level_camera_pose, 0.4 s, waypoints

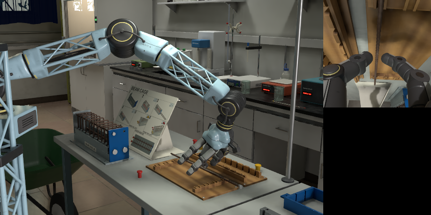R 185 562 1474, -22 91 34, -83 1 -56, 15, tips 0 -20 176, 30 124 157, 0 18 178, -30 124 157. Base. Camera 621, 0 23 97, 100 0 0
R546641619478591534417501444015t500500500i500500500m500500500r500500500 B500500500

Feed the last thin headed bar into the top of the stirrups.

R546648618477591534417500444015
